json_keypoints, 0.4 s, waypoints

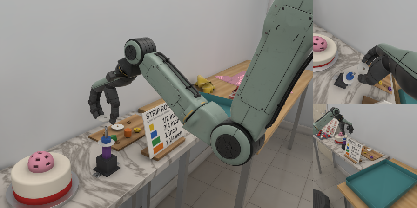R 579 150 183, 1 0 -100, 97 25 1, 47, tips 20 24 149, 31 90 150, 9 91 150, -14 51 67. Base. Camera -165 511 552, 74 -56 -36, -59 -81 5
{"arm": {"points": [577.7, 150.3, 303.2, 546.3, 142.2, 182.8, 611.6, 158.8, 183.6], "thumb": [19.7, 24.3, 148.6], "index": [30.7, 90.4, 149.6], "middle": [8.5, 91.0, 149.6], "ring": [-13.5, 51.3, 66.9]}, "base": [0.0, 0.0, 0.000]}

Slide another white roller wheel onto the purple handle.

{"arm": {"points": [550.7, 163.4, 305.5, 525.2, 158.1, 185.4, 576.8, 169.3, 185.5], "thumb": [19.8, 32.5, 147.3], "index": [30.5, 88.1, 149.1], "middle": [8.4, 85.1, 148.4], "ring": [-13.5, 51.4, 66.8]}, "base": [0.1, 0.0, 0.000]}
